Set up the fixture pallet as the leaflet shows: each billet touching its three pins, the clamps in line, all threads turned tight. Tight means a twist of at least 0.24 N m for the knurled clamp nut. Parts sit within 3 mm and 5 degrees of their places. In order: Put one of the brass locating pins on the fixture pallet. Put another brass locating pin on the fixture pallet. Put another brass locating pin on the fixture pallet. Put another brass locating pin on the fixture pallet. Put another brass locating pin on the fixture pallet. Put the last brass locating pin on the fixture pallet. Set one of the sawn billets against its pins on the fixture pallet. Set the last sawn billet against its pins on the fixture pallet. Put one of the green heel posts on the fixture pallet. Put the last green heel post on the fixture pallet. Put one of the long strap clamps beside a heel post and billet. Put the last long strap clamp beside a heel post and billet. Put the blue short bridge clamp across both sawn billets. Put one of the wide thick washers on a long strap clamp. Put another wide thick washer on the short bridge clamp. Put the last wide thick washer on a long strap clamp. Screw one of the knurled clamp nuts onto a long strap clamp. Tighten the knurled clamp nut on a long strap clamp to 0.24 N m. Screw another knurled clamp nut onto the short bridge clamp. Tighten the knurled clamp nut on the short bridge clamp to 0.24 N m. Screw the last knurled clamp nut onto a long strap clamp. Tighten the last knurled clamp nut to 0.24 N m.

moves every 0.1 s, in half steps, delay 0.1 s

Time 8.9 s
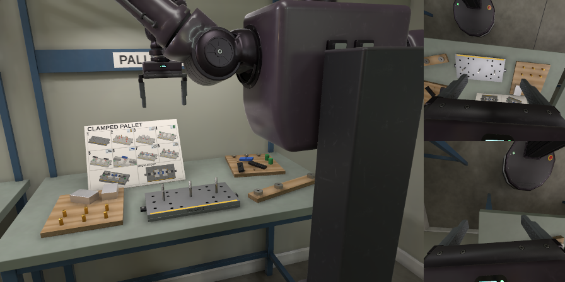C516 R632599490495600498412495453110e683499445 L466535463500600500404500471110e445453391

R485466542503490495500e490520537
R489470535501492496500
R490472529501492496500
R494478520501494496500
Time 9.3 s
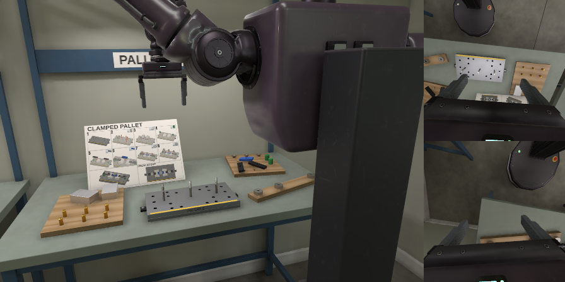C516 R630592499499600499415498447110e681502451 L466535463500600500404500471110e445453391

R496486511
R499492504
R498496500502500500500
hold
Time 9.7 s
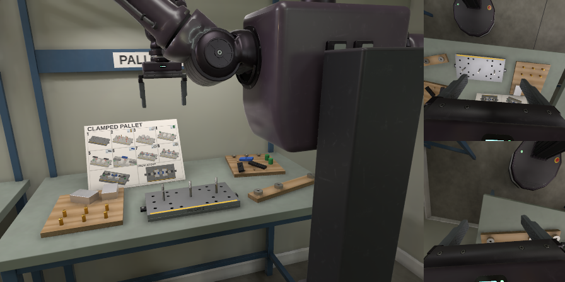C516 R629590501500600500416500446110e681503453 L466535463500600500404500471110e445453391

hold
hold
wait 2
R501498494
hold
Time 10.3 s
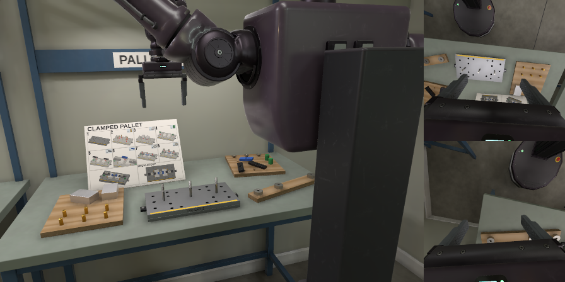C516 R629591501500600500416500446110e681502452 L466535463500600500404500471110e445453391

R499498496
hold
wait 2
L497500497
L495498495
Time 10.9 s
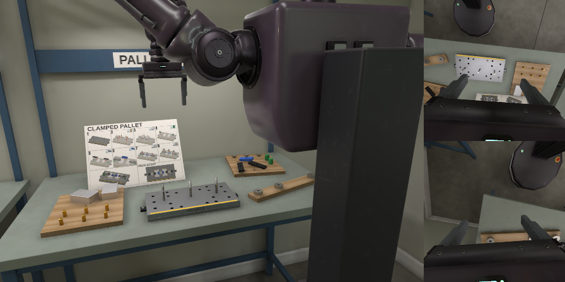C516 R629590501500600500416500446110e681502452 L466535463500600500404500471110e445453391

L490496494502502500500
L488498492504504499500
L484498491503504497500e498504482
L479496490503506497500e498504480
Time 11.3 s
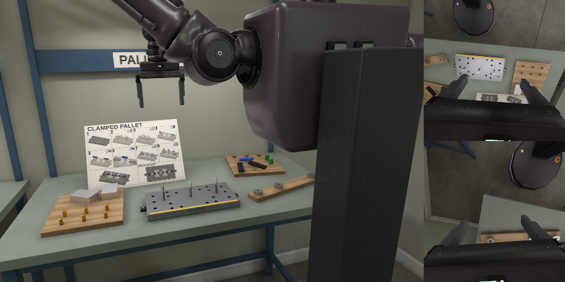C516 R629590501500600500416500446110e681503452 L463534462501600502404502473110e445454388

L479496488505506497500e497508476
L479498486507508496500e494512473
L476500485507510496500e493516471
L476502483507512496500e493518469
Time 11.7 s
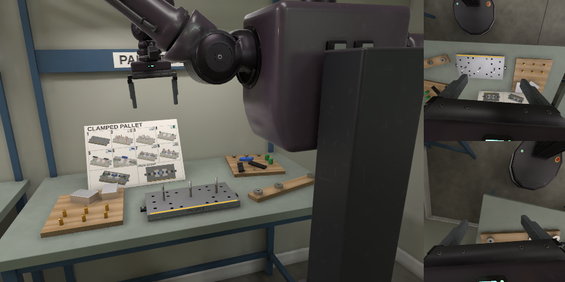C516 R629590501500600500416500446110e681502452 L459534460505600506402506480110e443457381

L476504483507512494500e493522469
L478506484509514494500e491526467
L482508485511518493500e491532467
L486510485511520493500e489534468
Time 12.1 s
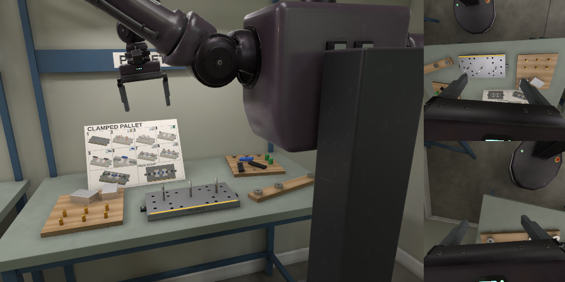C516 R629590501500600500416500446110e681503452 L454535457511599513401512492110e441464373

L489514486513522493500e489538470
L496518491514526491500e488544474
L503520493514530491500e485550481
L507522496515532493500e484552485
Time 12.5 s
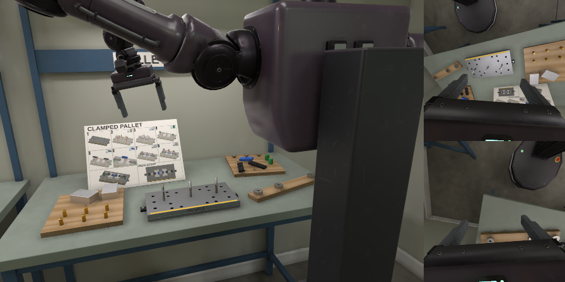C516 R629590500500600500416500446110e681503453 L453539455521596520403518513110e438474366

L515524501517536494500e486552491
L524524505517540494500e483554498
L531524510519542494500e483556506
L536524515520544496500e480558513
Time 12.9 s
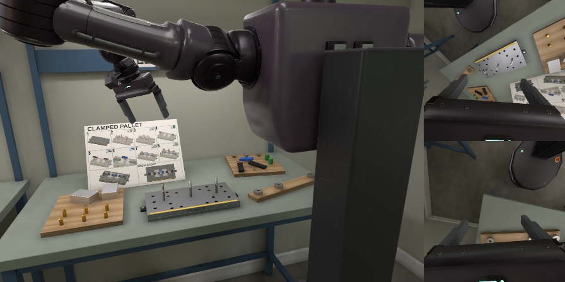C516 R629590501500600500416500446110e681503453 L457545457532591525412519544110e435485365

L541522518522548497500e482554520
L545520519522552499500e484546528
L549518520523552501500e483544534
L553516519523554503500e484540540
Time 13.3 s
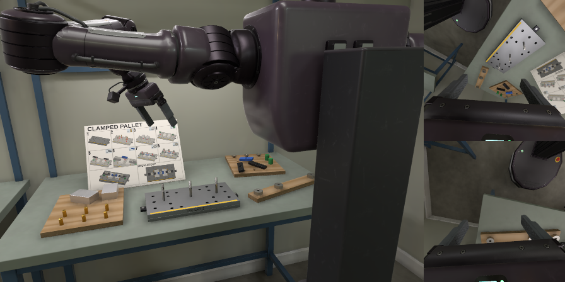C516 R629590501500600500416500446110e681502453 L467550461543587525436510576110e432496370

L554514521524556505500
L553514517522558507500
L551512515523558509500e489518552
Re499498504 L548508514523558509500e489506554
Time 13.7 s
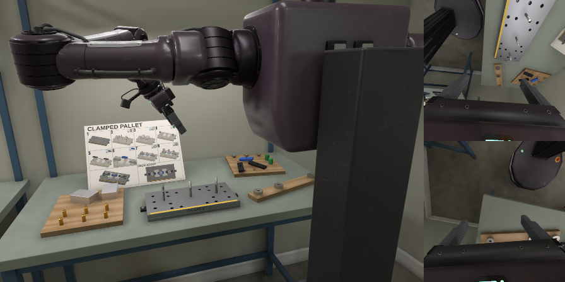C516 R629590501500600500416500446110e681502453 L478553466548585520475492596110e429501380

Re499502504 L543508509521558512500e492498555
L538508506520558516500e496492554
L531508503518556516500e498486554
L521508503518554518500e500476547
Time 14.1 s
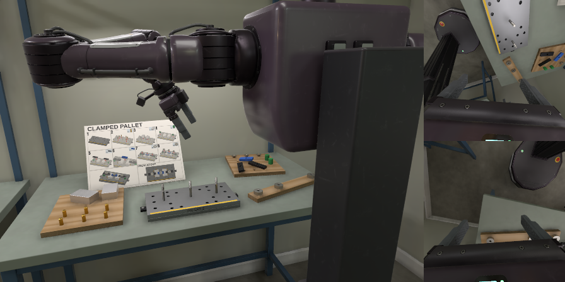C516 R629591501500600500416500446110e681503452 L487555468546588511520477595110e428500391

L515508501516552519500e502470545
L508508498515550519500e505466542
L499508496511548520500e507462541
L493506495511544520500e510464535
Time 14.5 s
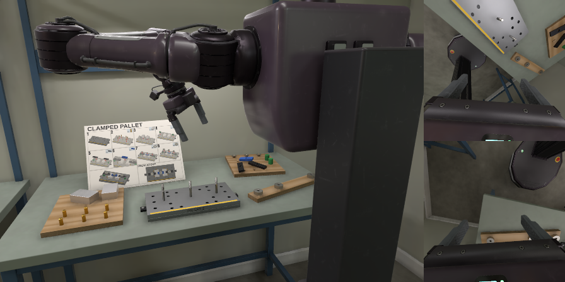C516 R629590501500600500416500446110e681502452 L489557468535593505558474577110e428492400

L487504497509542521500e508460529
L483502496507538521500e510458525
L479500497506534519500e510462518
L474500495504532518500e512462516
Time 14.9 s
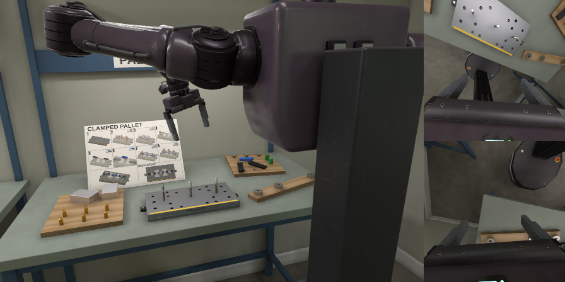C516 R629591501500600500416500446110e681502452 L485558468522598502582481554110e430484404

L472498494502528518500e511462512
L472498494502526518500e513464511
L474498495502522516500e512468510
L476496495501518514500e512470508
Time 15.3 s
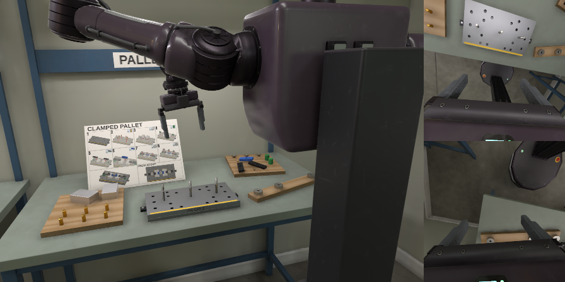C516 R629590501500600500416500446110e681503452 L479558468509600500593491537110e433476406

L476494495501516512500e509474502
L478494495500514510500e509480502
L483496496500510508500e507484505
L487496497499506504500e508486507
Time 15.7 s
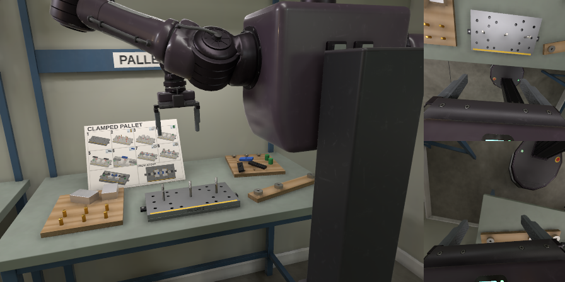C516 R629590501500600500416500446110e681503452 L475557467501600500596499526110e435472406

L491498498500504502500
L497498497500502502500
L499498496
hold
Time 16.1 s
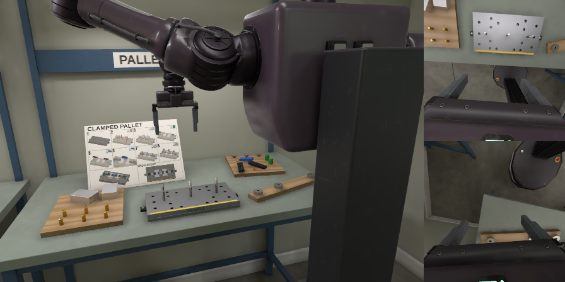C516 R629590501500600500416500446110e681502452 L474556467500600500597500525110e435471406

hold
hold
hold
L499498494
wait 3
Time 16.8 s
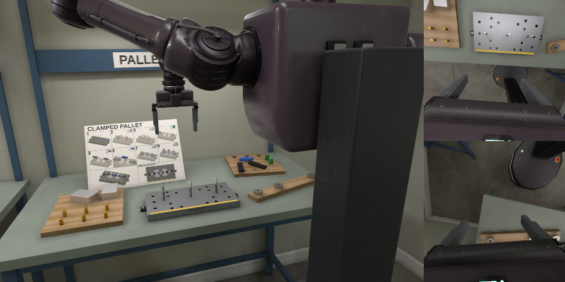C516 R629590501500600500416500446110e681502452 L474556467500600500597500525110e435471406

B502500502
B508502508
B517503516
B526505525
B534507532
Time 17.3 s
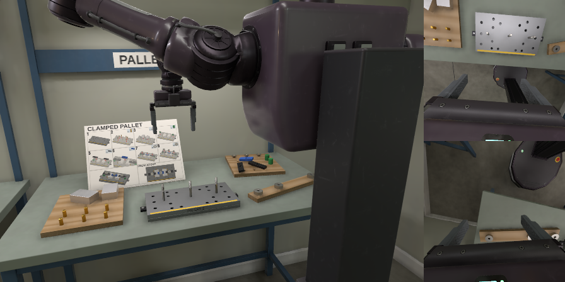C516 R624590506500600500418500443110e675503464 L470556467500600500596500528110e431471406

B540509538
B544510542
B546510545
B547511547
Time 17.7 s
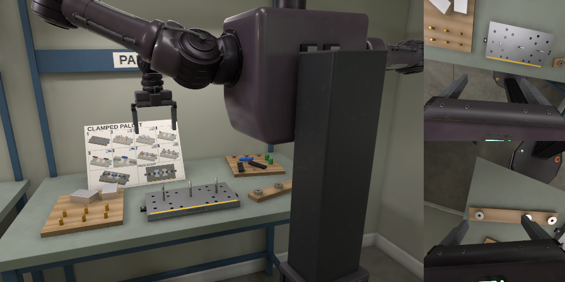C516 R599591530500600500425500433110e655503495 L451557473500600499592500539110e421471406

L503498493 B547511546
B545510543
B541509539
B535507535
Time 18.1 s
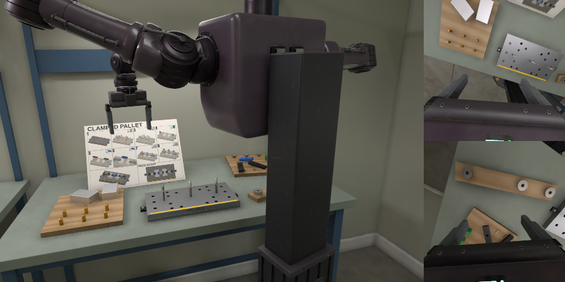C516 R570591552500600500435500424110e630502523 L430557475500600500586500552110e410471404

B528506528
B520504520
B512502511
hold
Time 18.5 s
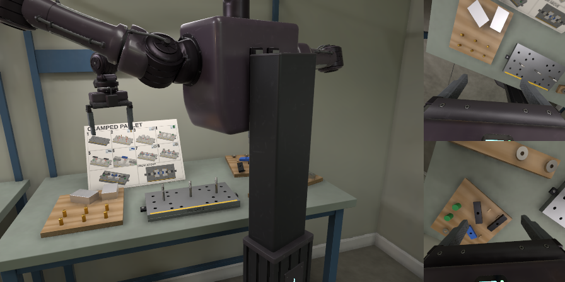C516 R551590562500600500441500419110e617502536 L419557474500600500581500558110e405471402

hold
hold
hold
hold
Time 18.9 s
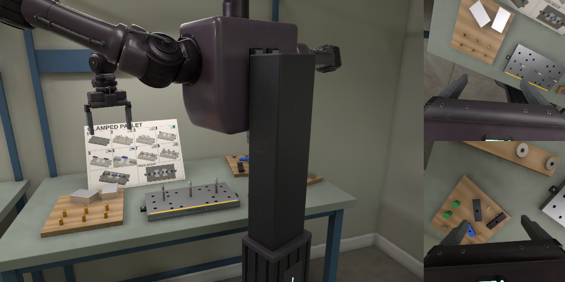C516 R552590562500600500441500419110e617502536 L419556474500600500581500558110e405471403

hold
hold
hold
hold
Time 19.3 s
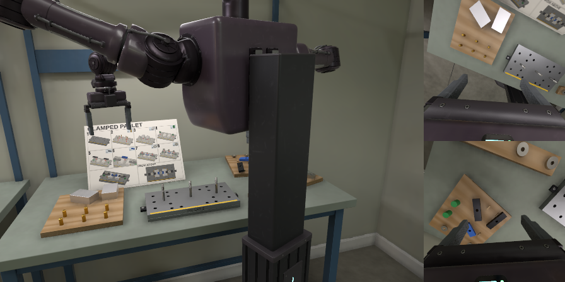C516 R551591562500600500442500419110e617502536 L419557474500600500581500558110e405471403

L498524492500500500460
L492554490500500500460
L485580487500500500460
L482596484
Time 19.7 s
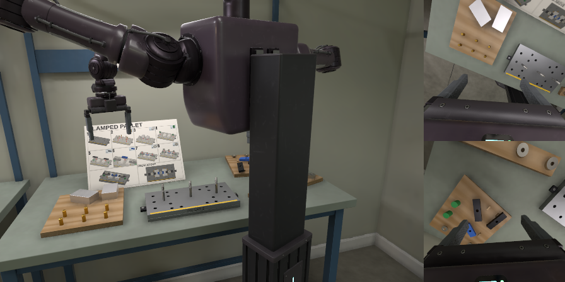C516 R552590562500600500442500419110e617502536 L418564473500600499581500558110e403475404

L482604482e480564500
L484604481502500502460e481576496
L484604481502500502460e485578495
L484602483502500500460e489574498
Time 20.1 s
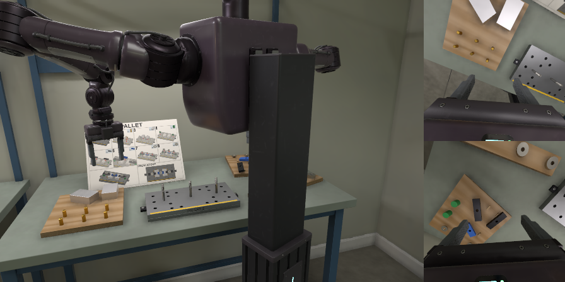C516 R551590562500600500442500419110e617502536 L413588470500600499581500558066e399491404

L484602483502498500471e494570499
L482598484e496556499
L487580487
L492554490
